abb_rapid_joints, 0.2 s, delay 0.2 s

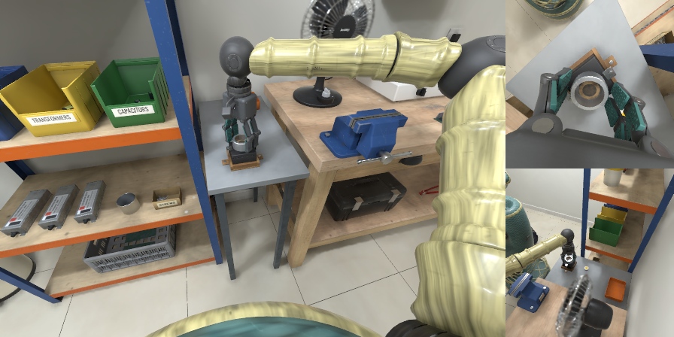R joints 116 42 77 112 110 88 -59, 661 -112 82, 0 0 -100, 80 60 0, 69. Torso joints 416. Base. Camera 132 -20 451, 72 -17 -67, -23 -97 0
MoveAbsJ [116.3,41.6,77.3,111.5,109.8,88.0,-59.5], vmax, fine, tool0;
g_MoveTo 69.1;
Set_torso [416.0];
Set_base [0.0,0.0,0.0];

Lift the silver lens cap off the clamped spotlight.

MoveAbsJ [120.5,41.0,72.3,111.8,111.9,84.7,-11.9], vmax, fine, tool0;
Set_torso [414.9];
Set_base [0.1,0.0,0.0];
